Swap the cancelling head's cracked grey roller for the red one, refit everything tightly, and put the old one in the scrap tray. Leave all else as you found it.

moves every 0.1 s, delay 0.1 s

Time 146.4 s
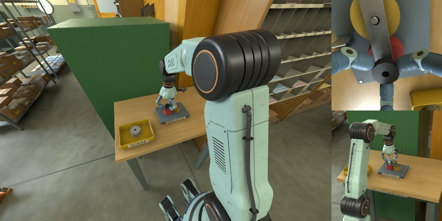C544 R504613375500600500463500407029t500476632i518511633m480511633e527519298

R500500500500504500500t500503498m506496497
R500500500500525500500t500504498i495497497m507496496
R500500500500547500500i494497496m508495495
R500500500500557500500t500505498i493497496
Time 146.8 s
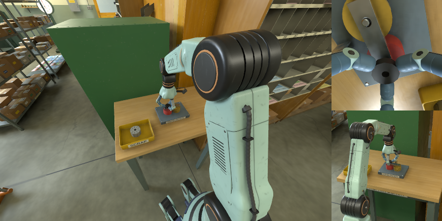C544 R504613375500600500433500426027t500477632i518510632m482512632e527519298

R501500500500559500500t500506497i492496495m509494494
R501500500500560500500i491496495m510493494
R501500500500560501500i490496494
R501499500500559501500t500506497
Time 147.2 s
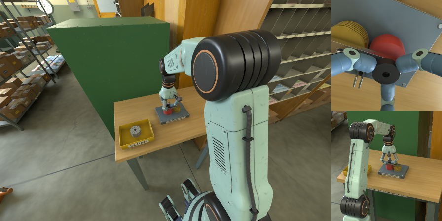C544 R504613375500600501400500506026t500478632i518510632m482512632e527519298

R501499500499560501500m510492494
R501500500499560500500m510492493
R501500499500559500500
R501499499500560500500
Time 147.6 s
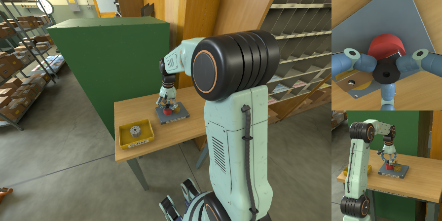C544 R504613375500600500433500575026t500478632i518510632m482512632e527519298

R501499499500560501500
R501500499500560501500
R501500499500560500500
R501499499500559500500
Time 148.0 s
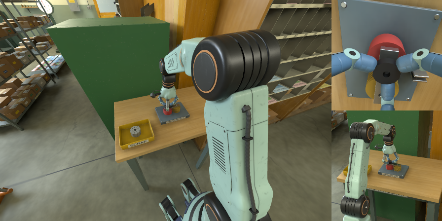C544 R504613375500600500517500599026t500478632i518510632m482512632e527519298

R500499499500559501500
R500500499500560501500
R500500499500560500500
R500499499500559500500
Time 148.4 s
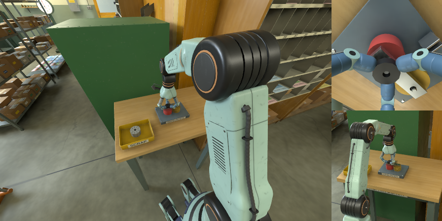C544 R504613375500600500587500549026t500478632i518510632m483512632e527519298

R500499499500560500500
R500500499500560500500
R500500499500560500500
R500499499500559501500
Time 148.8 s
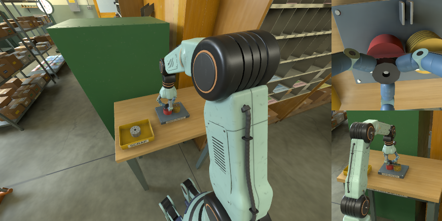C544 R504613375500600500593500462026t500478632i518510632m483512632e527519298

R500499499500555501500i489497495m509492494
R500500500500535500500
R500500500500513499500
Rt500505497i492498496m508493495
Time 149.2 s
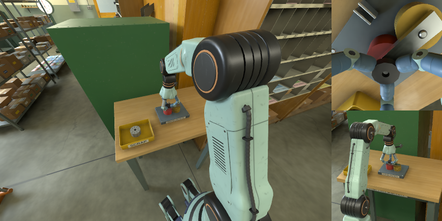C544 R504613375500600500552500414026t500478632i518510632m482511632e527519298

hold
Rt500504498i494498497m506495496
Rt500502499i498499499m502498499
Rt500499500i501500500m499501500
Rt500497500i502502500m498502500
Rt500496500i503502500m497502500
hold
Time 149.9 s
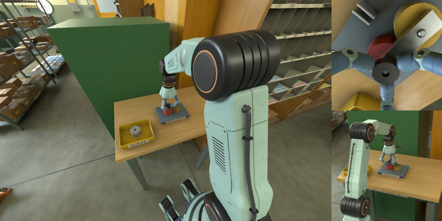C544 R504613375500600500551500414031t500475632i520511632m480512632e527519298

Ri503502500m498501500
Rm498500500
R500500500500496500500
R500500500500475500500
R500500500500453500500
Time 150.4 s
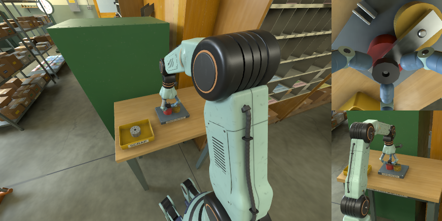C544 R504613375500600500557500418037t500473632i523513632m477513632e527519298

R500500500500442500500
R500500500500440500500
R500500500500441500500
R500500500500441500500
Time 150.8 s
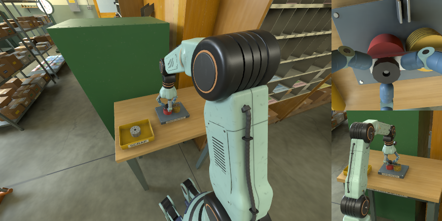C544 R504613375500600500598500478037t500473632i523513632m477513632e527519298

R500499500500441500500
R500499500500440500500
R500500500500440500500
R500500500500441500500
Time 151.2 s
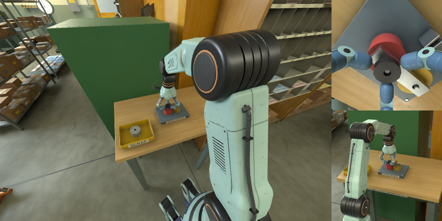C544 R504613375500600500578500562037t500473632i523513632m477513632e527519298

R500500500500440500500
R500500500500440500500
R500500500500441500500
R500500500500441500500
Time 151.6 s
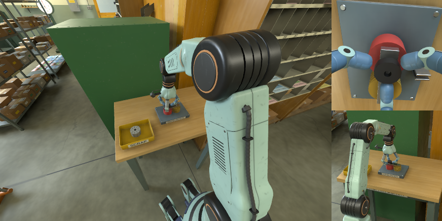C544 R504613375500600500500500600037t500473632i523513632m477513632e527519298

R500500500500441500500
R500500500501440500500
R500500500501441500500
R500500500500440499500
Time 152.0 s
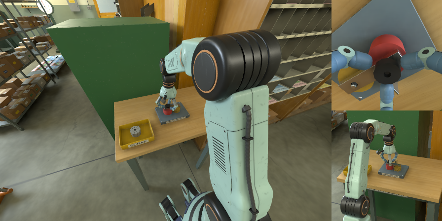C544 R504613375499600500422499563037t500473632i523513632m477513632e527519298

R500500500500440499500
R500500500500441500500
R500500500500441500500
R500500500501440500500
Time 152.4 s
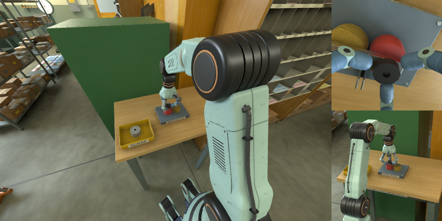C544 R504613375500600500402500479037t500473632i523513632m477513632e527519298

R500500500501440500500
R500500500500445499500
R500500500500466499500
R500500500500488500500
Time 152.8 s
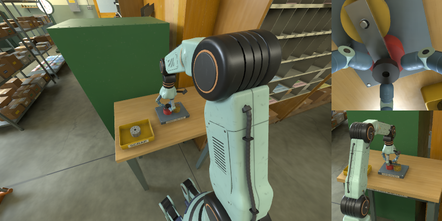C544 R504613375500600500454500411037t500473632i523513632m477513632e527519298

R500500500
hold
R500500500500500500500t500506500i496498500m504498500
hold
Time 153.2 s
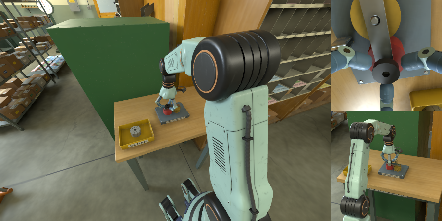C544 R504613375500600500463500407037t500473632i523513632m477513632e527519298

Rm504498500
Rt500498500i496498500m504498500
Ri496498500m499500500
Rt500499500i500499500m501499499
Rt500504499i496498497m505497497
Rt500506497i493496495m509495495
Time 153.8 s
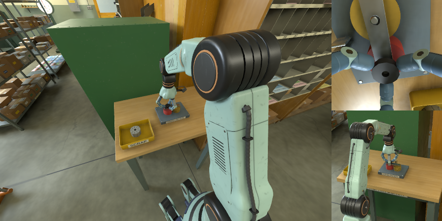C544 R504613375500600500463500407030t500475632i519511633m480511633e527519298

R500500500500504500500t500503498i496498497m506497497
R500500500500525500500t500503499i495497498m506497497
R500500500500547500500t500504498i494497497m506496496
R500500500500558500500t500505498i493497496m507495496
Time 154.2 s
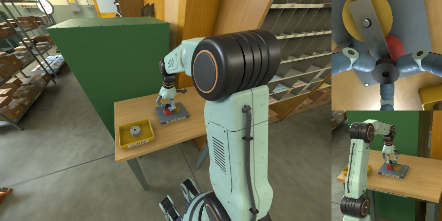C544 R504613375500600500433500426027t500477632i518510632m482512632e527519298

R500500500500559500500t500506497i492496495m508494495
R500500500500559501500i491496495m509493494
R501500500500559501500t500506497i490496495m510493494
R501500500500560500500
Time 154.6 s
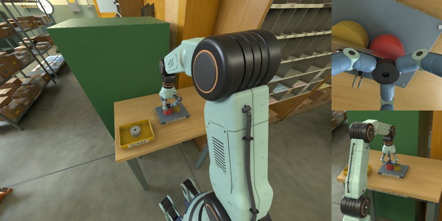C544 R504613375500600501400500505027t500478631i518510631m481511632e527519298

R501500500499560500500
R501500500500560501500
R501500500500560501500
R501500500500559500500
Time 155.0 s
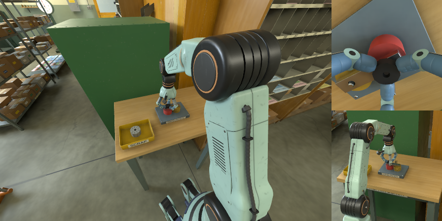C544 R504613375500600501433499575026t500478631i518510632m482511632e527519298

R501500500499560500500
R501500499500559501500
R501500499500559501500
R501500499500560500500
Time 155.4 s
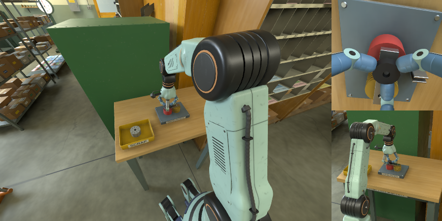C544 R504613375500600501516499599026t500478631i518510632m482511632e527519298

R501500499499560500500
R501500499500560500500
R501500499500560500500
R500500498500560500500
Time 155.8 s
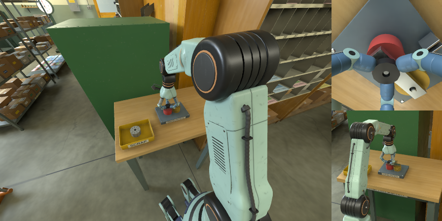C544 R504613375500600500587500549026t500478632i518510632m482511632e527519298

R500500499500560501500
R500500499500560501500
R500500499500560500500
R500500499500559500500
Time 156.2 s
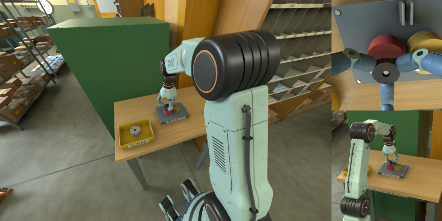C544 R504613375500600500593500462026t500478632i518510632m482511632e527519298

R500500499500555500500
R500500499500535500500
R499500500500513500500
Rt500505497i492497495m507495495
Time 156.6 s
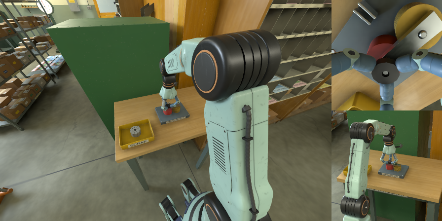C544 R504613375500600500552500414026t500478632i518510632m482511632e527519298

Rt500504498i493497496m506495496
Ri494498497m505496497
Rt500501499i498499499m502499499
Rt500499500i501500500m499500500
Rt500497500i502501500m498501500
Rt500496500i503502500m497502500
hold
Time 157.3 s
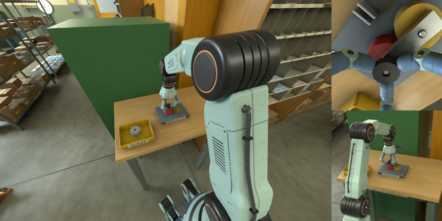C544 R504613375500600500551500414031t500475632i520511632m480512632e527519298

Rt500499500
Ri502501500m498501500
R500500500500496500500
R500500500500475500500i501501500
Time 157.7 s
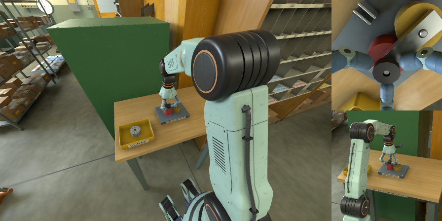C544 R504613375500600500552500415036t500473632i522513632m478513632e527519298

R500500500500453500500
R501500500500443500500
R501500500500441500500
R500500500500441500500
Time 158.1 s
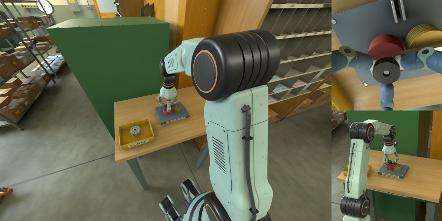C544 R504613375500600500594500467037t500474632i523513632m477513632e527519298

R500500500500440500500t500499500
R500500500500440500500t500499500
R500500500501440500500t500500501
R500500500501441500500t500500501
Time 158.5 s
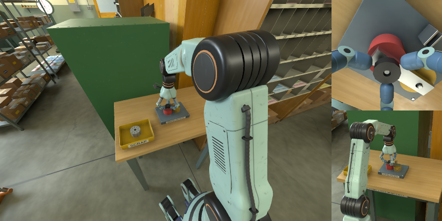C544 R504613375500600500585500553037t500473632i523513632m477514632e527519298

R500500500500440499500
R500500500500440499500
R500500500500441500500
R500500500500441500500
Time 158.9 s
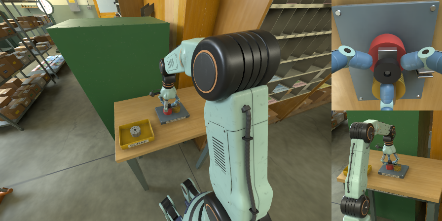C544 R504613375500600500500500600037t500473633i523513632m477514632e527519298

R500500500500441500500
R500500500500440500500
R500500500500441500500
R500500500500441499500
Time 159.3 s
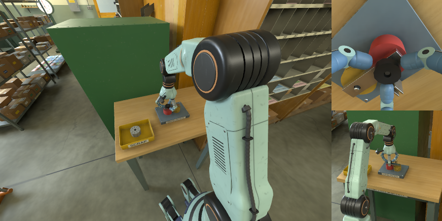C544 R504613375500600500430500571037t500473633i523513632m477514632e527519298

R500500500500440499500
R500500500500440500500
R500500500500441500500
R500500500500441500500
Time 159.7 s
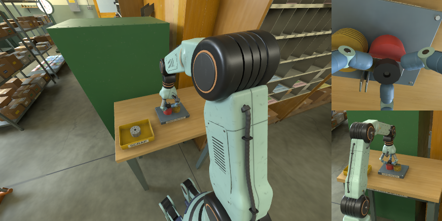C544 R504613375500600500401500490037t500473633i523513632m477514632e527519298

R500500500500440500500
R500500500501440500500
R500500500501445500500
R500500499500466500500
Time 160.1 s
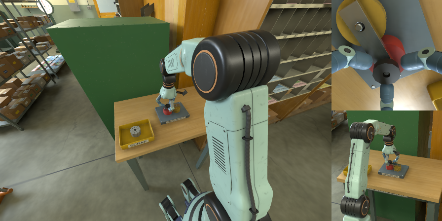C544 R504613375500600500445500416037t500473633i523513632m477514632e527519298

R500500500500488500500
hold
R500500500
Rt500505500i496498500m504498500
hold
